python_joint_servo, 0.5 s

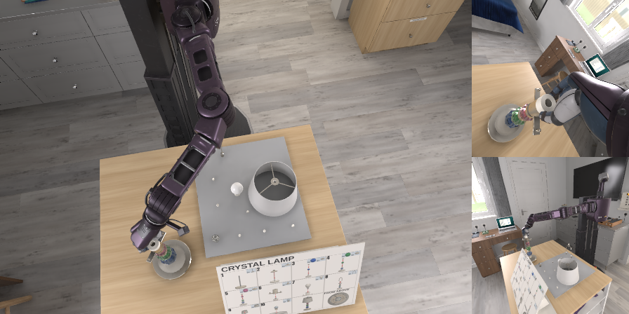R joints 95 61 98 56 -113 -47 25, 43 -771 282, 0 0 -100, -70 -71 0, 16, tips 11 19 104, 13 57 105, 6 37 54, -8 33 49, -18 33 44. Torso joints 724. Base. Camera 324 -924 1248, -8 42 -91, 99 12 -3
arm.servo_j([1.653, 1.069, 1.704, 0.983, -1.971, -0.817, 0.432])
arm.gripper.move(0.016)
arm.move_thumb(0.011, 0.019, 0.104)
arm.move_index(0.013, 0.057, 0.105)
arm.move_middle(0.006, 0.037, 0.054)
arm.move_ring(-0.008, 0.033, 0.049)
arm.move_little(-0.018, 0.033, 0.044)
torso.move(0.724)
base.move(0.000, 0.000, 0.000)

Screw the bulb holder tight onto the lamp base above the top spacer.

arm.servo_j([1.603, 1.080, 1.702, 0.929, -2.003, -0.878, 0.554])
arm.gripper.move(0.023)
arm.move_thumb(0.013, 0.014, 0.104)
arm.move_index(0.012, 0.063, 0.105)
arm.move_middle(0.006, 0.037, 0.055)
arm.move_ring(-0.008, 0.034, 0.050)
arm.move_little(-0.018, 0.033, 0.046)
